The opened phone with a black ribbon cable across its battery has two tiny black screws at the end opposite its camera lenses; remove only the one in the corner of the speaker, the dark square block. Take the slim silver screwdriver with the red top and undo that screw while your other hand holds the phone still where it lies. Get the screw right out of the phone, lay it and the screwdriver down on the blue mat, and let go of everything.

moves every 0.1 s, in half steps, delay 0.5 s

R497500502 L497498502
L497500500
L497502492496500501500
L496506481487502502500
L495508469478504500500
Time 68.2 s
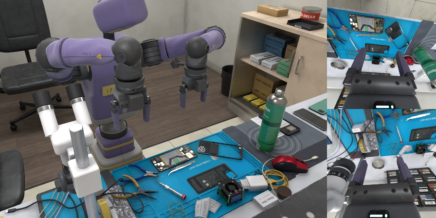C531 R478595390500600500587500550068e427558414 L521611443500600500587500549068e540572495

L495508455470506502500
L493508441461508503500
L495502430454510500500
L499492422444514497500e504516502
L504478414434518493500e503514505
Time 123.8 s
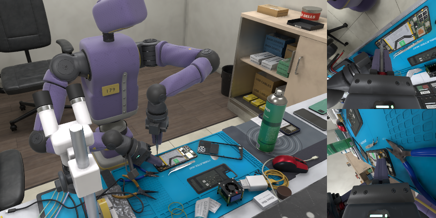C531 R495658423579560510440580492000e402632422 L492645434500600500597500475008e533584470

L498504501500382500500
L500504503500382500500
L498504504500384500500
L498504504500384500500e499500498
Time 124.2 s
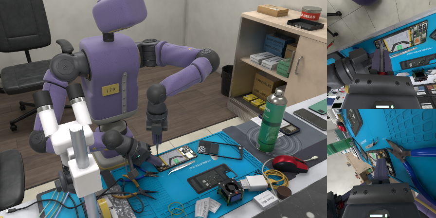C531 R495658423579560510440580492000e402632422 L492645434500600500598500521008e533584470

L500504503500382500500
L498504501500382500500
L498504501500382500500
L500504503498384501500e500502500
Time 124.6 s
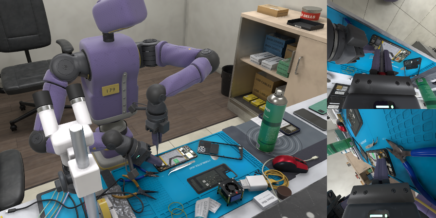C531 R495658423579560510440580492000e402632422 L492645434500600500546500589008e533585470

L500504503498384501500
L500504503500382500500
L498504501500382500500
L498504501500384500500e498500497
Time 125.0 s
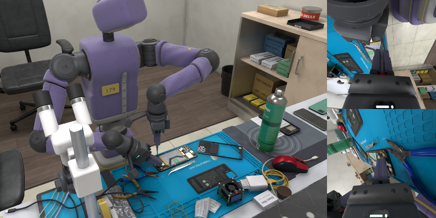C531 R495658423579560510440580492000e402632422 L491645434500600500460500592008e533585469

L500504503500384500500
L500504503499384498500
L500504503499382498500
L500504503500384500500
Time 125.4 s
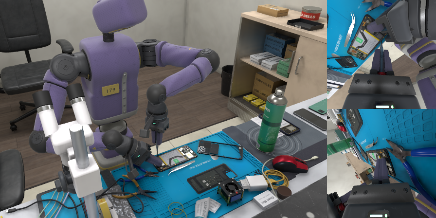C531 R495658423579560510440580492000e402632422 L492645434500600500407500537008e533584470

L500504503500384500500e498502497
L500504503500390500500
L500504503500432500500
L500504503500476500500
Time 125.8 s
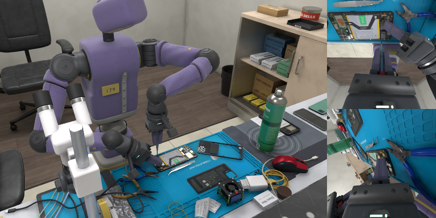C531 R495658423579560510440580492000e402632422 L492645434500600500412500452008e533584469

hold
hold
R498494501 L500498503
R496488501497498500524 L500492503
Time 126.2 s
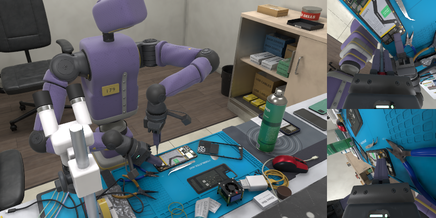C531 R495658423579560510440580492000e402632422 L492645434500600500485500401008e533584469

R496476501489496495500 L500482503498506504500
R496470501479492490500 L500476503495516511500
R499466498464486486500 L501478504489538522500
R503462500454480483500 L503480505482558534500
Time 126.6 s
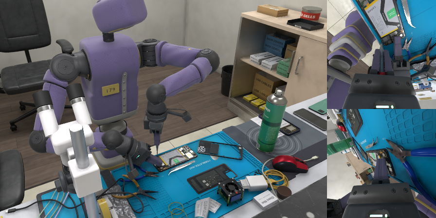C531 R495658423579560510440580492000e402632422 L492645434500600500489500401008e533584469

R502464506450478481500 L507482507478570542500
R499468513449478480500 L509484506473578546500
R495470521446476479500 L510488508462578546500
R494472526443476479500 L513492508453574545500
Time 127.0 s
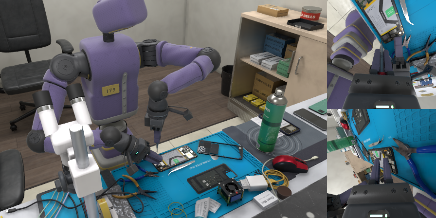C531 R494653422582558507445581480022e400630420 L492641434494600498480497402008e536584475

R493474529445476477500 L514496510451566542500
R493476529448476478500 L514498510453556538500
R493474529446476479500 L510498508463544528500
R492474530445476477500 L506498505474530518500
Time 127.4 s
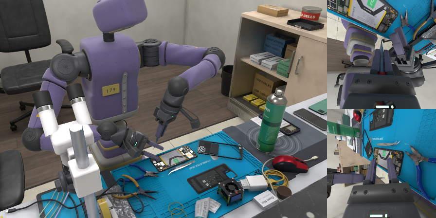C531 R495645424589546501463572442024e396628420 L494637435459591492438466429008e542591489

R491476529446478479500 L501498504485516510500
R491482526453480482500
R493494522465484485500
R499506516476488490500
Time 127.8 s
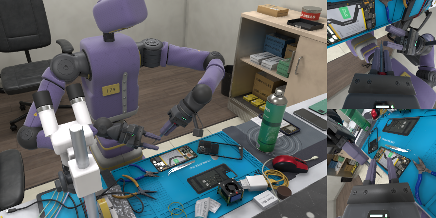C531 R493640430595531502487545411024e393628421 L497637437430570489432429479008e543598497

R510510510487494495500
R519510503
R519508503
R514504502500500500476
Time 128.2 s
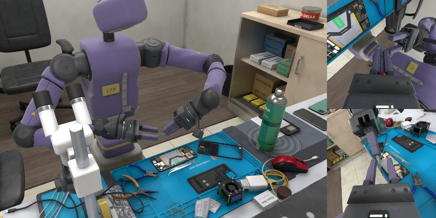C531 R492635435598518508507508401024e390627421 L498636438424564491436423493008e542599497

R507500503
hold
hold
hold
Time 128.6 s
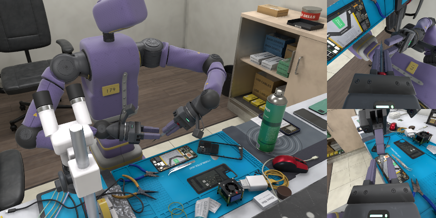C531 R494637437598515510511499401024e393629422 L498636438424565491436424493008e542599497

hold
hold
hold
hold
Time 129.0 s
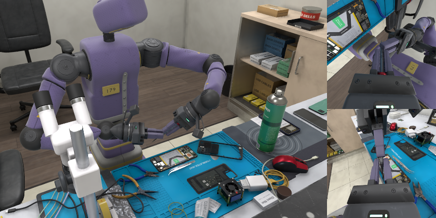C531 R497638437598515510511499401007e395630422 L498636438424565491436424493008e542599497

hold
R496498501 L497498500
hold
L497500500
hold
hold
L498498501500500500522
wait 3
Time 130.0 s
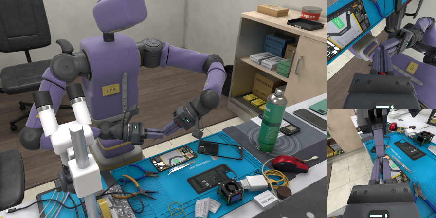C531 R496638437598515510510500401007e395630422 L498636437424564491436424493008e542600497

hold
hold
R496502498508502504500 L504494502
R494506495516504509500 L512486504
R490512492526508516500e498496497 L522476504
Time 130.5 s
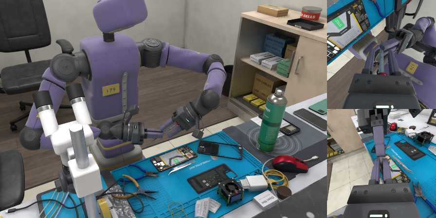C531 R496638437598515510511500401007e395630422 L498636437424564491436423493030e542600497

R486518488538514522500 L532468504500500497500
R484524484547516528500 L538466505501498494500e503478500
R483524483552516532500 L534472503503496490500
R483526483555518533500 L514488500507492483500
R483528483552518532500 L493510500509488474500
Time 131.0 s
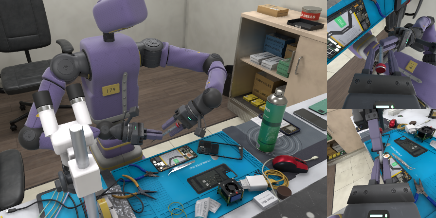C531 R495640436597521509507512401007e394629421 L501634438424564491436424493030e543598498

R488528479543514526500 L474528498510484466500
R497528475534510520500 L463538496513480459500
R508528473522508514500 L458542495513480459500
R512526472512504506500 L459542494513480459500
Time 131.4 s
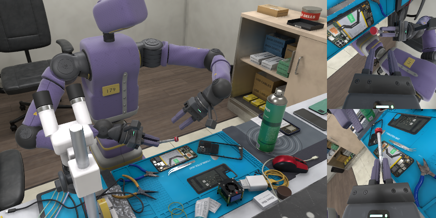C531 R492645432591540509487548413007e394625418 L508629438430571491430429488030e543594499

R508520480505502504500 L461542496513480459500
R505512489 L462542498514480461484
R502504496500500500500 L469544497511480463500
R500500500 L474546498510482466500
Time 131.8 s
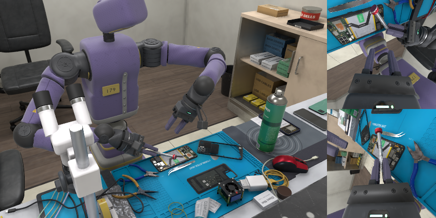C531 R492652426584552514471566431007e396622415 L501637437454588490416453472030e543592494

L482542498509486474500
L489534498505490482500
L494522499502494489500
L497514500503496493500
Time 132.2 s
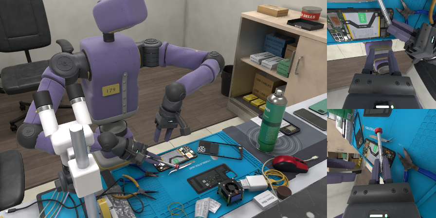C531 R494655423584553514469567433007e399621413 L493647436483598495412483456028e538592479

hold
L500500503
hold
hold
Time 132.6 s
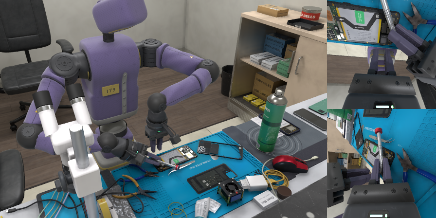C531 R494655423584553514469567433007e399621413 L490654435498600499414498449014e534594471

hold
hold
R501498504
hold
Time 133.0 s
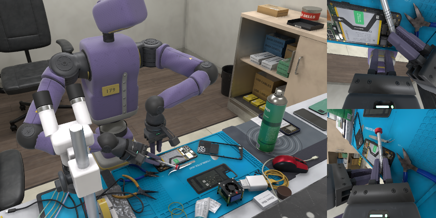C531 R494655423584553514469567433007e399621413 L490655435500600500415500448014e533595469

R501498504
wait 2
R498500504
R499504506
R501508504
R500508503
R500508503
hold
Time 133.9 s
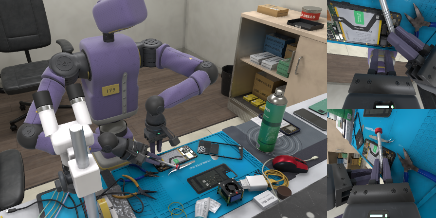C531 R494655423584553514469567433007e399621413 L490655435500600500415500448014e533595469

hold
L501500502
hold
hold
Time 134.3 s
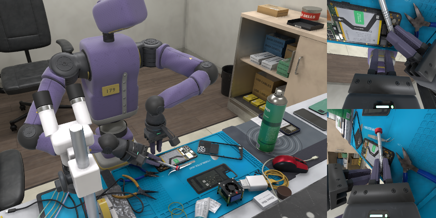C531 R494657423584553515469567433007e399622414 L490655435500600500415500448014e533595469

L500502503
R501504502 L500508503
L500512503
L502514503e499500498
R500502503 L502512503e499500498
L500508503
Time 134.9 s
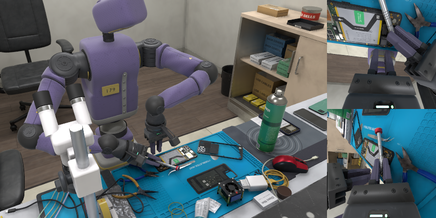C531 R494657423584552515470567433007e399622414 L490656435500600500415500448014e533595469

L500504503
L500502503
hold
hold
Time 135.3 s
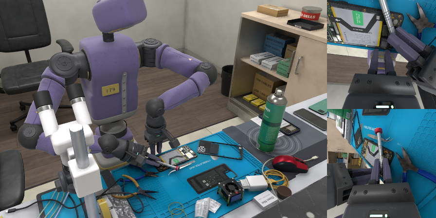C531 R494657423584552515470567433007e399622414 L491658435500600500415500448014e532596469

L498498501500500500486
hold
hold
hold
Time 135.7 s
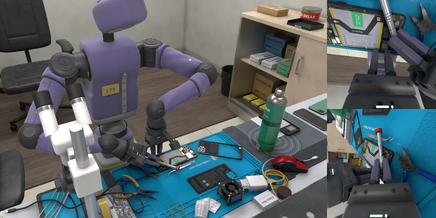C531 R494657423584553515470567433007e399622414 L491660435500600500415500448014e532596469

R501502502
hold
hold
hold
L498494501
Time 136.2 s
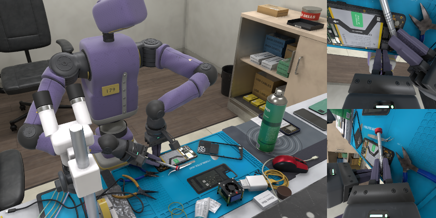C531 R494657423584553515470567433007e399622414 L491660435500600500415500448001e532596469

L498488501
L498482501
L500480503
L500482503
hold
L500498503
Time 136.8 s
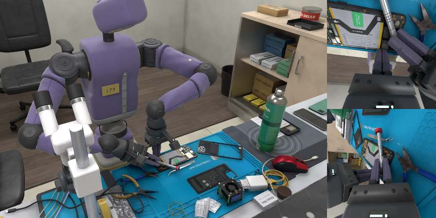C531 R494657423584553515469567433007e399622414 L491659435500600500415500448001e532596469

L500498503
hold
hold
R498498504
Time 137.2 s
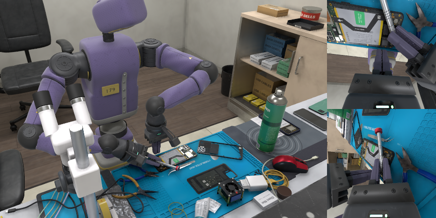C531 R494657423584553514469567433007e399622414 L491656435500600500415500448001e533594469

R494490502
R486478498
R475472493 L498498501
R465474488 L492500496
R457480481 L483500490
R454486476 L472502481
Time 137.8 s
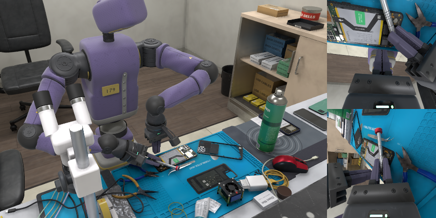C531 R494656423584553515469567433007e399621414 L491656435500600500415500448001e533594469

R454488476 L464504474
R454488476 L464508474
R455488478 L470512477
R468490486 L484514487
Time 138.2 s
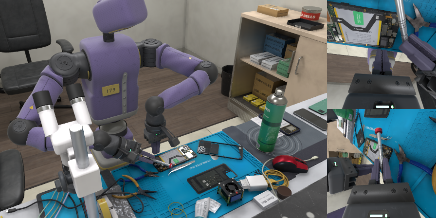C531 R486651419584553514469567433007e391615413 L489656434500600500415500448001e531595467

R483494493 L495514496
R494496499 L500510503
R500498503 L500506503
hold
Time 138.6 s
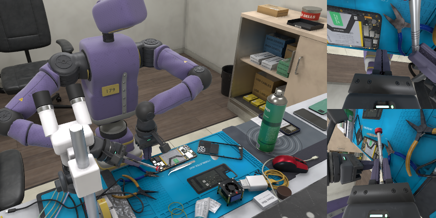C531 R476649413584553514469567433007e383608414 L482658428500600500415500448001e525597460

hold
hold
L502500503499500498511
hold
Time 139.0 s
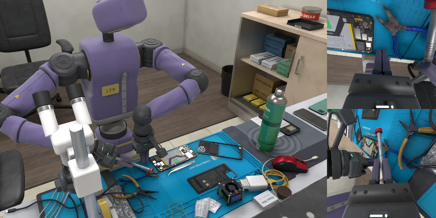C531 R473648412584553515469567433007e381607415 L481660427500600500415500448001e524598460

hold
L500498503
hold
hold
hold
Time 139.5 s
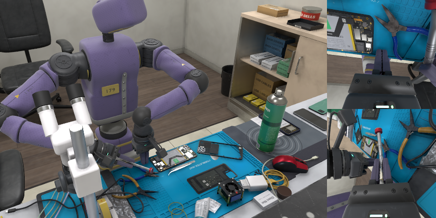C531 R473648412584553515469567433007e381607415 L481661427501600500415500448001e524598460

hold
hold
hold
L502500503
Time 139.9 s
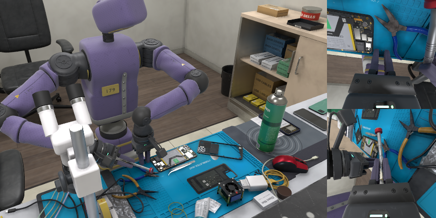C531 R473648412584553515469567433007e381607415 L481660427501600500415500448012e524598460

hold
hold
hold
hold
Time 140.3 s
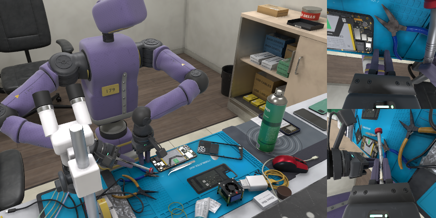C531 R473648412584553515469567433007e381607415 L481660427501600500415500448012e524598459

R504500502495502503500 L500494503
R507504500489506508500 L501486504
R510506498479508515500 L506476508
R517508496469512522500 L512466511500500500528
R523510491461516525500 L524460517
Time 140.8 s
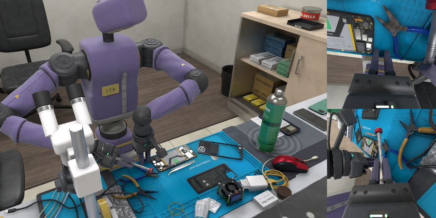C531 R473648412584553515469567433007e381607415 L481661427501600500415500448012e524598460

R529508485457518525500 L539458524
R541508479458518524500 L554456528
R553508475462516522500 L562456532501500502500
R562508474469512519500 L561460531
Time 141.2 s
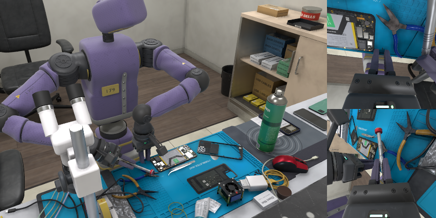C531 R475650411579561504461556427007e384608413 L482657428501600500415500448012e526596461

R566510476474510516500 L554466528e528476551
R558514479481506511500 L538476520
R546516482487504509500 L521486512
R528518488492502506500 L507492507
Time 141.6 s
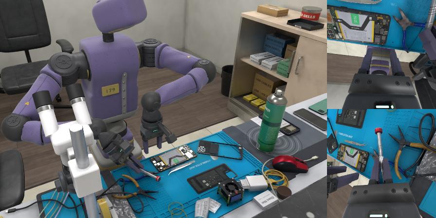C531 R481652407567571478445527421007e394613411 L490649432501600499415500448040e532591468

R513518494
R505516497498500501500
R502510499
hold
